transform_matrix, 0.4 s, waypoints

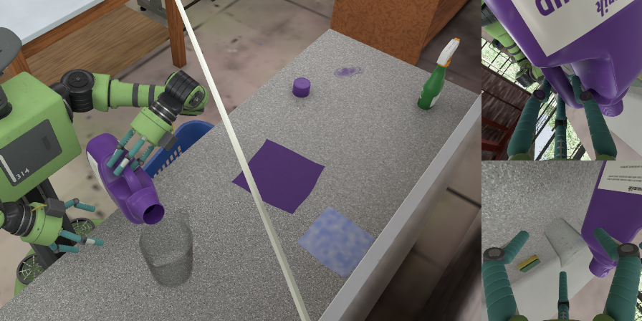R 431 -54 143, 39 59 -70, -62 74 28, 102. L 412 71 244, -8 -87 -49, 39 42 -82, 35. Camera 1033 -273 1070, -40 50 -77, 78 63 1
right matrix: -0.682 -0.616 0.393 0.431 -0.323 0.737 0.594 -0.054 -0.656 0.278 -0.702 0.143; gripper: 0.102
left matrix: -0.917 0.392 -0.077 0.412 0.254 0.422 -0.870 0.071 -0.308 -0.818 -0.486 0.244; gripper: 0.035

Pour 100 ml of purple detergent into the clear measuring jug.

right matrix: -0.682 -0.617 0.393 0.431 -0.323 0.736 0.595 -0.055 -0.656 0.279 -0.701 0.143
left matrix: -0.962 0.193 -0.192 0.437 0.262 0.472 -0.842 0.064 -0.072 -0.860 -0.505 0.261; gripper: 0.000
